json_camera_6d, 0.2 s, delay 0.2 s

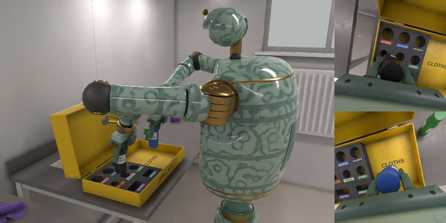R -65 105 1375, -24 89 39, 44 -26 86, 47. L -189 180 1149, -24 89 39, 42 -27 87, 47. Base. Camera 667, -1 -96 -30
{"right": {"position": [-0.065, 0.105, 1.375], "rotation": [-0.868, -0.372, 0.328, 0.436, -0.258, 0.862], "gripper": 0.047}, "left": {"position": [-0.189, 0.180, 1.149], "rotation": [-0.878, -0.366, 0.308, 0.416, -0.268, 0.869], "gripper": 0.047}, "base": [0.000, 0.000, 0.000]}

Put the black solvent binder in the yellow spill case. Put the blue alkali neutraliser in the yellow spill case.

{"right": {"position": [-0.065, 0.105, 1.376], "rotation": [-0.868, -0.372, 0.328, 0.436, -0.257, 0.862], "gripper": 0.030}, "left": {"position": [-0.203, 0.166, 1.211], "rotation": [-0.878, -0.367, 0.308, 0.417, -0.269, 0.868], "gripper": 0.030}, "base": [0.000, 0.000, 0.000]}
